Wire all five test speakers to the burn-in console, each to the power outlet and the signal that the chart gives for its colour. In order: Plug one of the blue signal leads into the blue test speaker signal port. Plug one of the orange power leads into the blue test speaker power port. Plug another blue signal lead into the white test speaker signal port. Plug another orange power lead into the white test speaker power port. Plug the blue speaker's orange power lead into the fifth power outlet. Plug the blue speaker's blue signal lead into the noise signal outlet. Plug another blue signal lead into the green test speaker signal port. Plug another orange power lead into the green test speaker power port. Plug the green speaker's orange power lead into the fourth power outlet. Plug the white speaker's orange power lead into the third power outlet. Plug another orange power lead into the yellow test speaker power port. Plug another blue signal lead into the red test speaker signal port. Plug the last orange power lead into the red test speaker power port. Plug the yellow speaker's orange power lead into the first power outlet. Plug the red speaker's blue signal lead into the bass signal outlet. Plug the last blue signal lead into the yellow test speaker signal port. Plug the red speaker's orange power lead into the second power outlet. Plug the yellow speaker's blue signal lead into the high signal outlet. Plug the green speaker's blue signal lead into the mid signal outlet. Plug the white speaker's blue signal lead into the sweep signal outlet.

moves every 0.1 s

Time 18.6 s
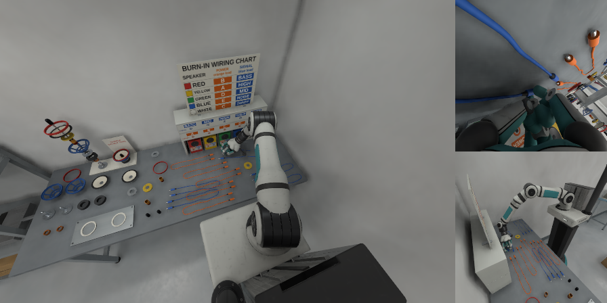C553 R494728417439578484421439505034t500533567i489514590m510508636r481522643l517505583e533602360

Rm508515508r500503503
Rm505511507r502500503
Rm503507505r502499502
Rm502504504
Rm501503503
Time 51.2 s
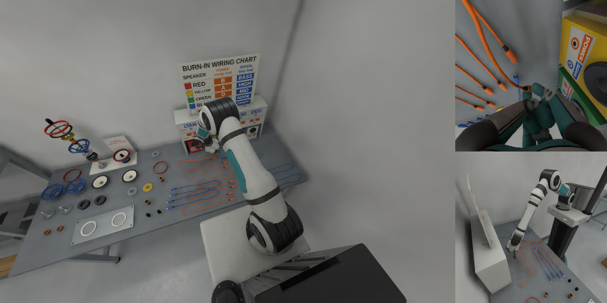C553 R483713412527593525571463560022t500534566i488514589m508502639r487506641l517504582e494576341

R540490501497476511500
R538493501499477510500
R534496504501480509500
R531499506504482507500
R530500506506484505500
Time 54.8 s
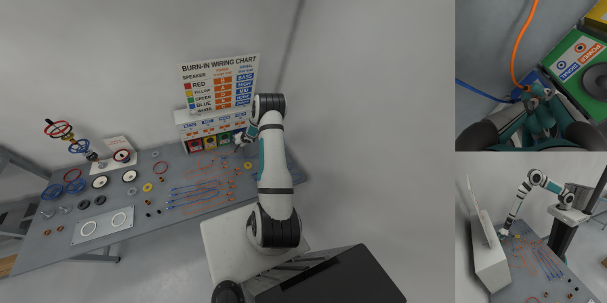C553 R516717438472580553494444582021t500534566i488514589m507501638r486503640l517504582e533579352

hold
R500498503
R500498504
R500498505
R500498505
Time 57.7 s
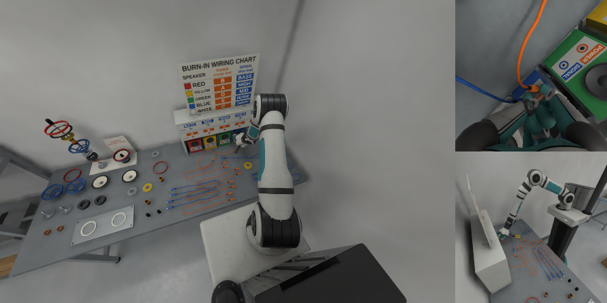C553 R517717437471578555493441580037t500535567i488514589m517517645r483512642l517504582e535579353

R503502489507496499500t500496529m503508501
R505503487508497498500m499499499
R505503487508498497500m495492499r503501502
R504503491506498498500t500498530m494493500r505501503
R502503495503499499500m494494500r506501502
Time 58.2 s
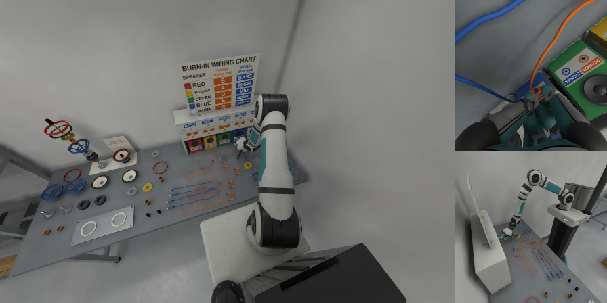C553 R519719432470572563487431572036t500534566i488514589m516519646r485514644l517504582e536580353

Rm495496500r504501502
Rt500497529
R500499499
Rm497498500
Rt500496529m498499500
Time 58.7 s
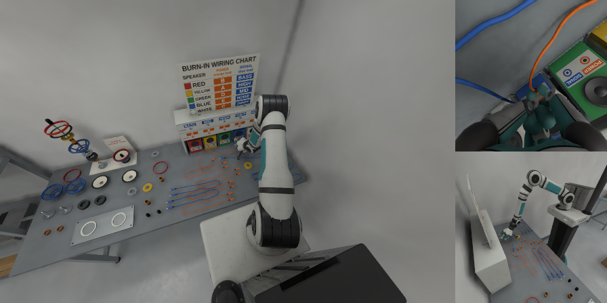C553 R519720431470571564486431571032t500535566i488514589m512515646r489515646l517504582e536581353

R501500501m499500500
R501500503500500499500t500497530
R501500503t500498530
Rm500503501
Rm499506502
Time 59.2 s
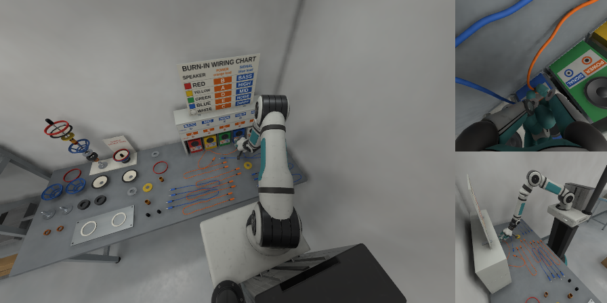C553 R519720432471572563485431571030t500534566i488514589m511512645r489515646l517504582e536581353

Rt500497529m499508503
Rm491496499r505494500
Rm490494497r507491496
Rt500496529m491494497r508490496
Rr511489492
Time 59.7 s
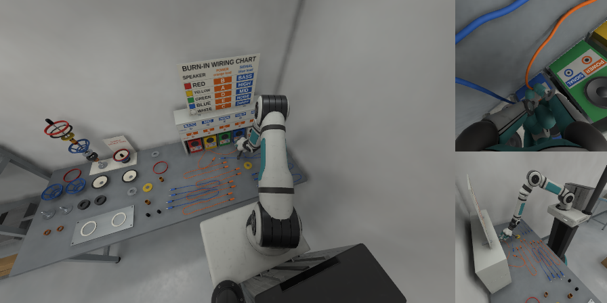C553 R519720433471571564485431571022t500534565i488514589m508508645r491508646l517504582e536581353

Rr513490491
Rt500498530r514491490
Rr513493491
Rr512494492
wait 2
R500498501
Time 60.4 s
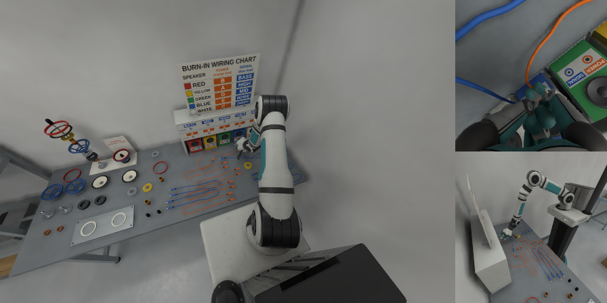C553 R519720433471571564486431571021t500535567i488514589m510507645r493506644l517504582e536581353

R499497503
R498496506
R498495508
R498495509
R497495510
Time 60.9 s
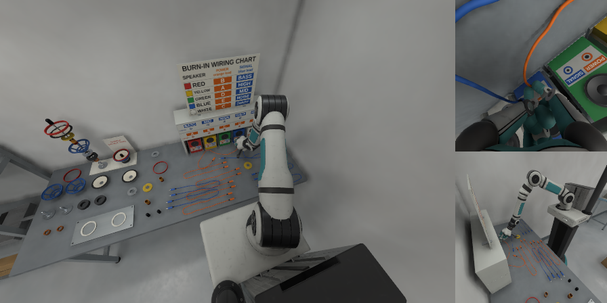C553 R519719435471572563486432571018t500534566i488514589m510500642r494500641l517504582e536581353

R497495510m492508502r510501497
R498495510m493511503r509504499
R498495509m494513505r508506501
Rt500498529r507508502
Rm495515506r507509503
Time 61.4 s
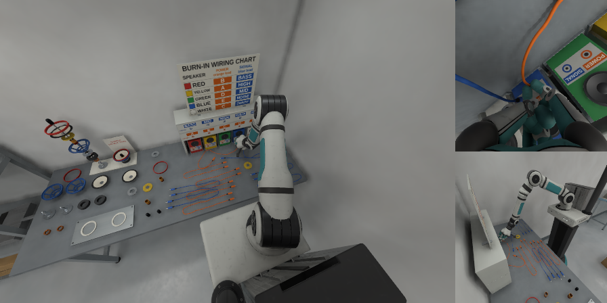C553 R518718436471572563485432572019t500534566i488514589m511496640r494496638l517504582e535581354

hold
hold
R499496508
R499495509
R500494510
R500494510
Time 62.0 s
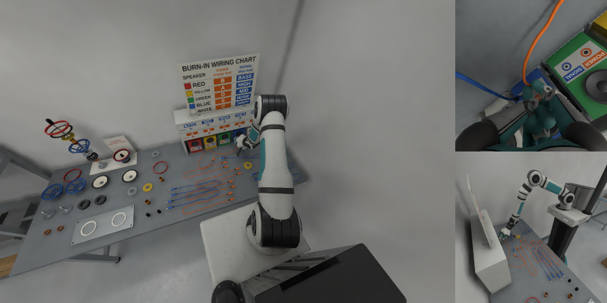C553 R518717437471572563485432572019t500534566i488514589m512497641r495498639l517504582e535581354

R500495509
R500496508
R500496508
hold
hold
R501497505
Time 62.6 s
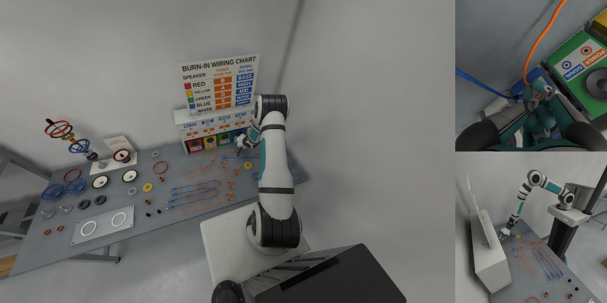C553 R519717437471572563485432572019t500534566i488514589m512497641r495497639l517504582e536580353

R501498502
R502499499
R503499496r506506501
R503500495m492509502r506503499
R503500495m491504500r507499497
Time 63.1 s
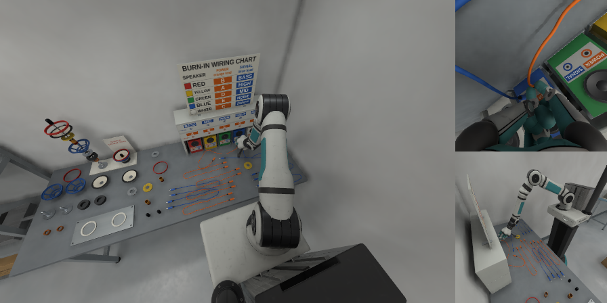C553 R520718435471572563485431571020t500534565i488514589m513505645r496505643l517504582e537580353

Rm490501498r507496496
hold
Rm489499496r507496495
hold
Rm505507500r495507501
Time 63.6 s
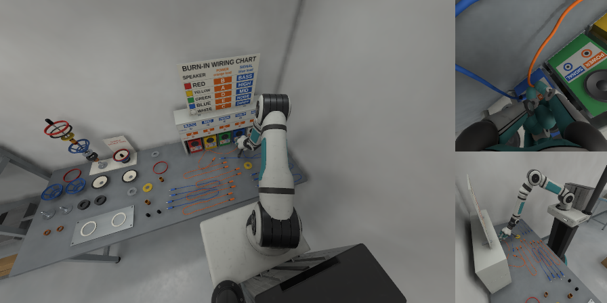C553 R520718434471571563486431571021t500535566i488514589m513505645r496505643l517504582e537580352

hold
Rt500496528r495507501
Rt500496528m505507500r495507500
Rm503508499r495507500
R500499499m502510501r494508501
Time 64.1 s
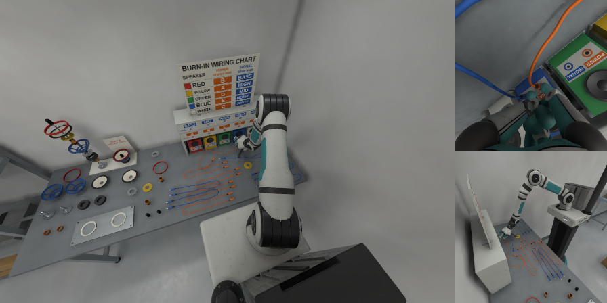C553 R520718434471572563486431571035t500534565i488514589m519515644r489515643l517504582e537580352

Rm499509502r493509503
hold
Rm498503501
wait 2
R501498498
R501496495
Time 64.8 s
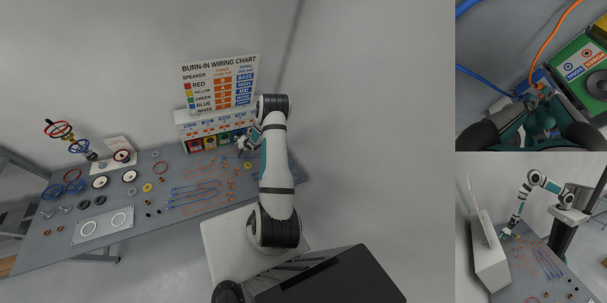C553 R520717434471572563486431571045t500535567i488514589m517523646r483523646l517504581e537579352

R503491491
R505487487
R508482478500498500500
R511480470500495499500
R516482460500488497500
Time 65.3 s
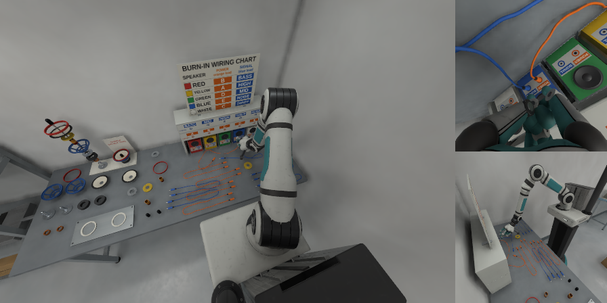C553 R523710425469572563483431570045t500535566i488514589m517523646r483523646l517504582e540571347

R521487453500482496500
R524492448501476495500
R526496445501471495500
R527499444501468496500
R527500444501466496500
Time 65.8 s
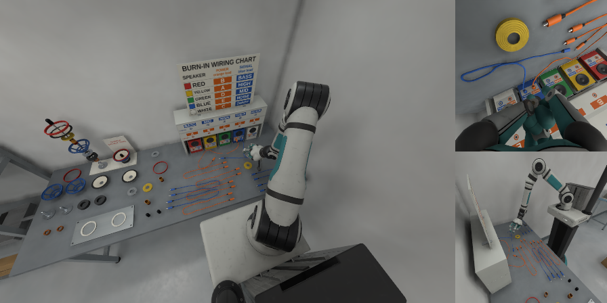C553 R535706398451574546449433553045t500534566i488514589m517523646r483523646l517504581e556563339

R526501444502465496500
R526503445502463497500
R525508447500461498500
R524514449499459497500
R521518456499460497500
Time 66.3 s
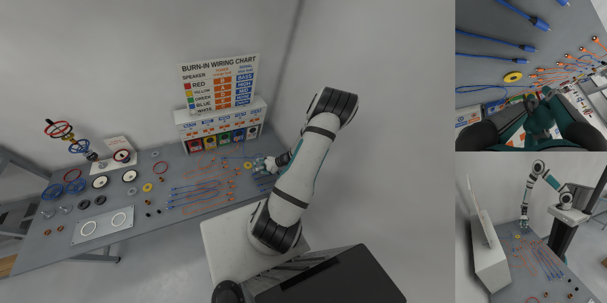C553 R548710369436576509424435506045t500535566i488514589m517523646r483523646l517504581e570566334

R517519463498463498500
R512515474497472498500
R507510484498481499500
R503505492499490499500
hold
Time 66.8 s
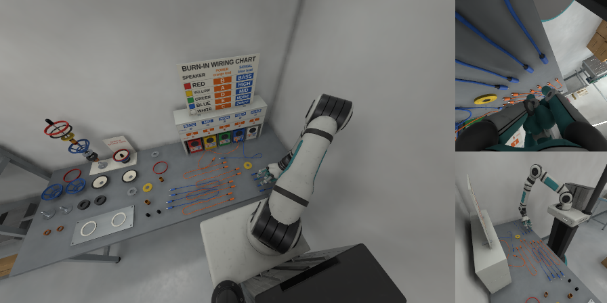C553 R553717356440577480427437475044t500534565i488514589m517523646r483523646l516504581e573573338

hold
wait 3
R499500499
hold
R499499499
hold
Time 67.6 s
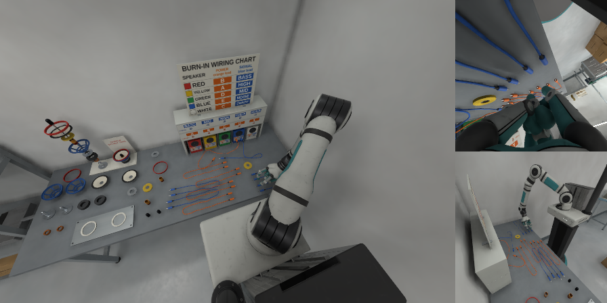C553 R553717356440578479427437474045t500534565i488514589m517523646r483523646l516504581e572573338

hold
R501504498500501500500
R502510497500502500500
R503518497500503500500
R503522498500503500500
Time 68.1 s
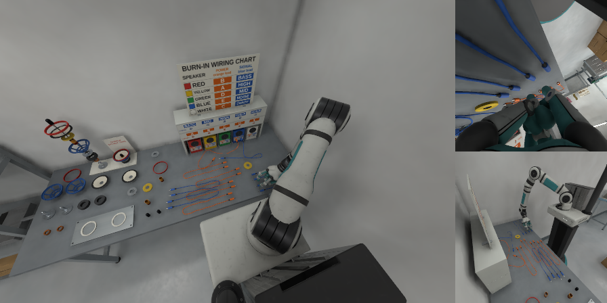C553 R554722355440577481426437477045t500535566i488514588m517523646r483523646l516504581e574576339

R502520498500503500500
R501515498
R501510499
R500505499
hold
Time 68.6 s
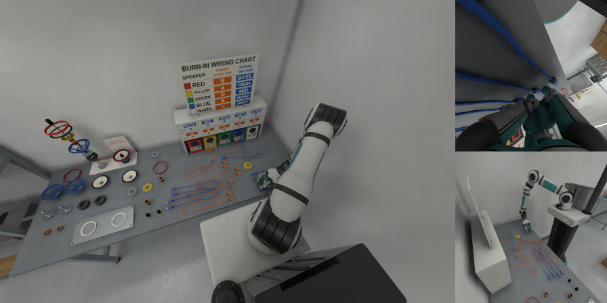C553 R555729355439577482426437478044t500534565i488514589m517523646r483523646l516504581e577583341

hold
hold
Rm495493501r505493501
Rm492490497r508490497
Rm492489496r508489496
Rm491488493r509487493
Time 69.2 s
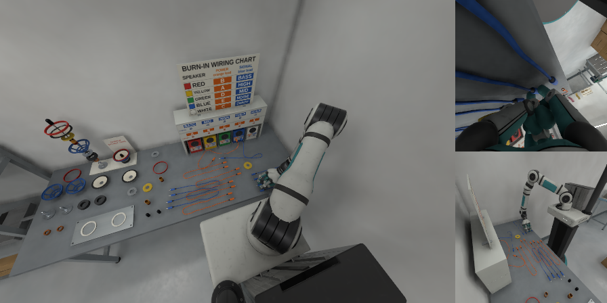C553 R555729355439577482426437478034t500535567i488514588m512516645r488516645l516504581e577583341

Rm490487492r510487492
Rm489488491r511487491
Rm488489490r511489491
R501502500m487490490
Rm487492492r510492492
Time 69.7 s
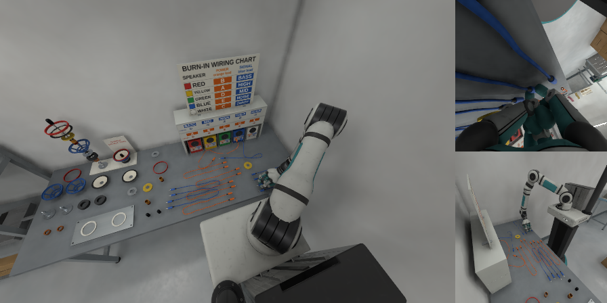C553 R554728355439577482426436478026t500534566i488514589m511510642r489510643l516504581e577582341

Rm488493492
Rr510493493
hold
Rm488493493
R501500500
R501497500
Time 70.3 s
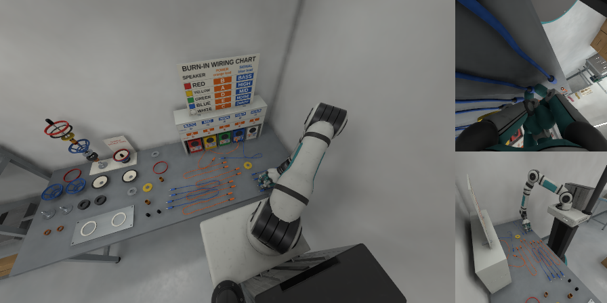C553 R555728355439577482426436478024t500534565i488514589m510507641r488508642l516504581e577582341

R500489501
R499481502501502499500
R499472507501507498500
R498467512501513498500
R496465521502519497500
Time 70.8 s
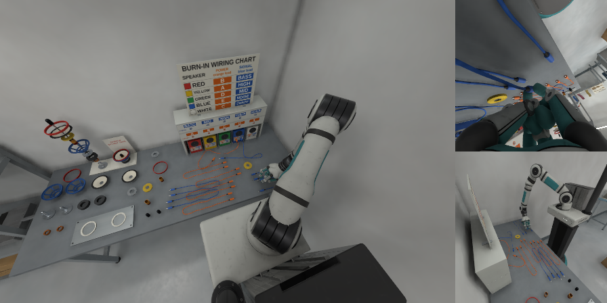C553 R554715359440579491422439488023t500535566i488514588m509505641r488506641l516504581e574572336

R495466529503525496500
R496472535503528496500
R498479539503529498500
R500489544502529499500
R502496547502528500500
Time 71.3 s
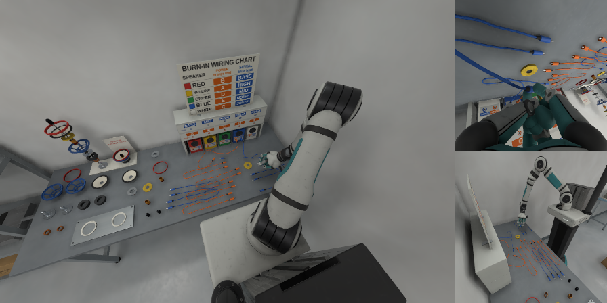C553 R553705381448582524422443527022t500534565i488514588m509505641r488506641l516504581e566560331

R503501549501527500500
R503503550501527501500
R503504551501527502500
R503504550501527502500
R503506550501527503500
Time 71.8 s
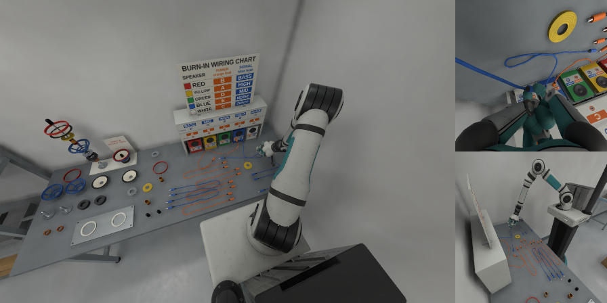C553 R555707409463581546446441560023t500535566i488514588m509505641r488506641l516504581e561564337

R503508549501527504500
R503512547501526505500
R503515545501525505500
R501517541500520504500
R499517536500515504500
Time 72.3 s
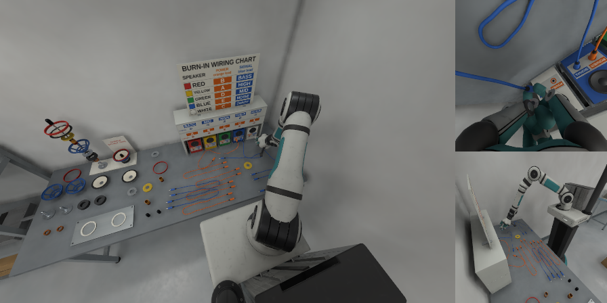C553 R557714433479579558480438576023t500534565i488514588m509505641r488506641l516504581e556575347

R497514529501509502500
R496510522501505501500
R497506514
R497503508
R498501504
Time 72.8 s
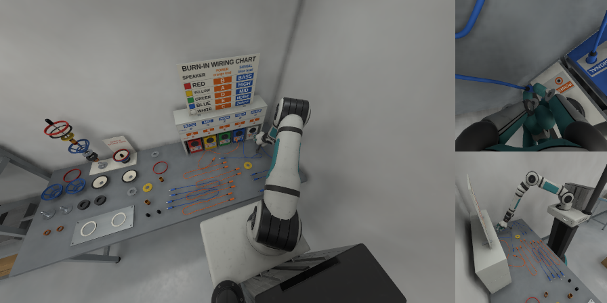C553 R555719442481578560487438577023t500535567i488514588m509505641r488506641l516504581e553583351

R499499501
hold
hold
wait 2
R499498501
R498498503501499499500
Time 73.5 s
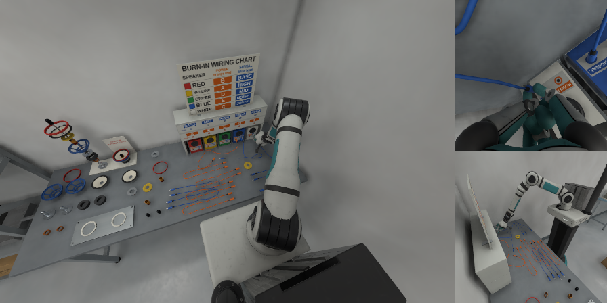C553 R555718443481578560487437577023t500535566i488514588m509505641r488506641l516504581e553584352

R496498505501498499500
R496498506501498499500
R496497507501498499500
R497498506
R497498505500499500500
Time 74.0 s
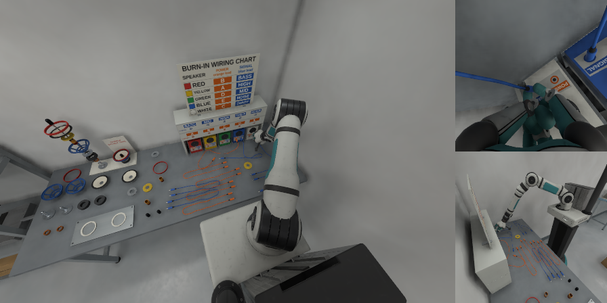C553 R553718447481577560483437576022t500534565i488514588m509505641r488506641l516504581e552585352

R498499505
R498499504
R498499504
R498498505
R498498505
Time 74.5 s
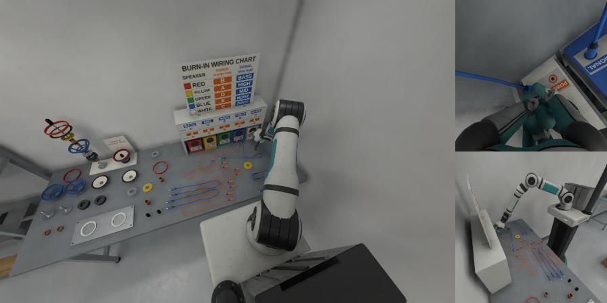C553 R552718449480577560483437576022t500535566i488514588m509503639r488504640l516504581e551586353

R498498504
R499498502
hold
hold
hold
R499498501
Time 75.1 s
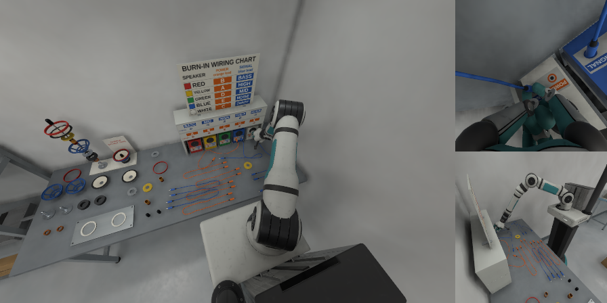C553 R552718450480577560483437576022t500535566i488514588m509502639r488503639l516504581e551587353

R499498502
R499497503
hold
R499498500
R500499497
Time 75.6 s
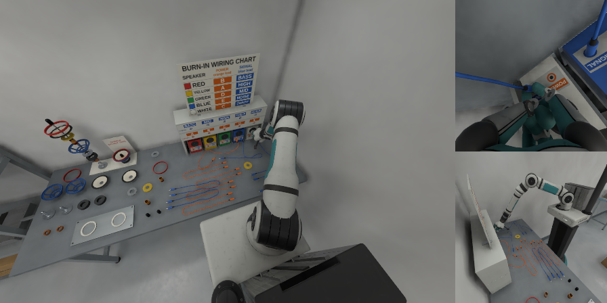C553 R552717450480577560483437576022t500535566i487514588m509501639r488502639l516504581e551587354

hold
hold
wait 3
R500498499
hold
hold
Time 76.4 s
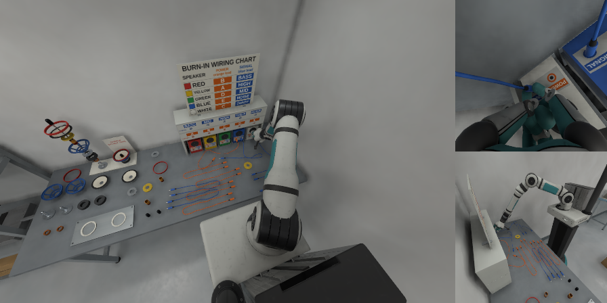C553 R552717450480577560483437576022t500534565i487514588m509502639r488503640l516504581e551586353

R500498499t500497528m504506501r496506500
Rm503508500r498508500
Rt500498528m502509500r499509500
Rt500498528m505512504r497511503
Rt500497528m506515508r498506504
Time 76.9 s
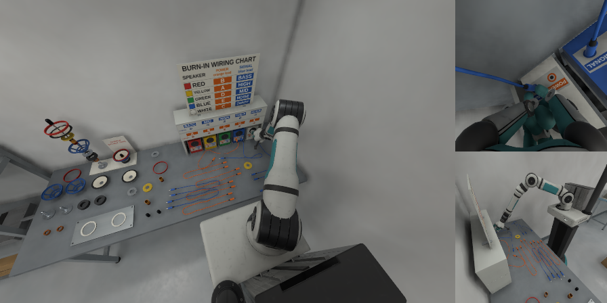C553 R552717450480577560483437576030t500535566i487514588m512509639r486513640l516504581e551586353

Rm505515507r499503504
Rm504515507r501499503
Rt500496528m504516506r500499502
Rt500496528m503516506r500499500
Rt500496529m503516506
Rt500496529
Rt500497529
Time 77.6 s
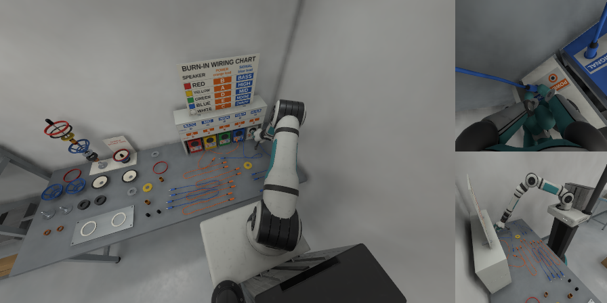C553 R552718449480577560483437575033t500534565i487514588m513514644r485514644l516504581e551586354

R498497502m504515506
R500498499501500500500
R501499495502499500500m505515505
R502500491503498500500t500497529m504512503
R503500489504498499500t500497529m503504500
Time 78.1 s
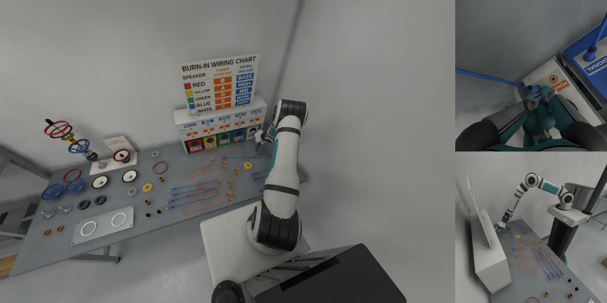C553 R553718447479575563481434573041t500535566i487514588m517525648r485514644l516504581e553586353

R505501487505498499500m501494496
R505501488505498498500t500496529r502500501
R504502491r503501502
R501502494t500497529r504501502
R500502497r503500502
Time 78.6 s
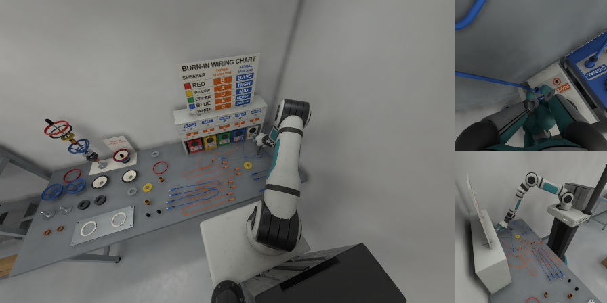C553 R555719443479572566478431569036t500534565i487514588m517518644r488515646l516504581e555585352

Rr502500501
R500499499
Rt500497529
hold
R500499502501500500500
R499499504t500496529
hold
